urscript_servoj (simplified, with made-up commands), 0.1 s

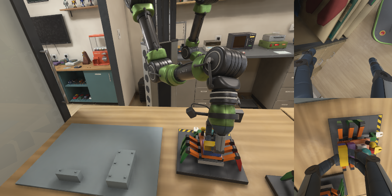R joints 2 25 89 -20 -86 -147, 641 -269 968, -8 6 -99, -78 62 10, 14, tips 0 -15 143, 12 17 146, -12 16 146. L joints 0 -25 117 0 -107 0, 331 221 798, 42 0 -91, -91 0 -42, 126, tips 0 75 145, 12 -74 147, -12 -74 147. Torso joints 672. Base. Camera 841 -559 1312, -80 35 -48, 44 89 -8
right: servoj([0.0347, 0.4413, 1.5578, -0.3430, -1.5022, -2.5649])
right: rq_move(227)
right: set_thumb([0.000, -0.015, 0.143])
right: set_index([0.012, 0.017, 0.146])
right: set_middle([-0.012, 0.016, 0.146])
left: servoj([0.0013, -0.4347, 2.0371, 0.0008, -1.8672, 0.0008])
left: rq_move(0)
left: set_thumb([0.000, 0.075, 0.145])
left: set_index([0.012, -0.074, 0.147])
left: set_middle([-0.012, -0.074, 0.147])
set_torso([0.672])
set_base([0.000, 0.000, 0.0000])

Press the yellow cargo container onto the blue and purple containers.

right: servoj([0.0348, 0.4397, 1.5629, -0.3433, -1.5033, -2.5654])
right: rq_move(255)
right: set_thumb([0.000, 0.002, 0.137])
right: set_index([0.012, 0.002, 0.141])
right: set_middle([-0.012, 0.001, 0.141])
left: servoj([0.0017, -0.4374, 2.0381, 0.0009, -1.8647, 0.0003])
set_base([0.000, 0.000, -0.0003])
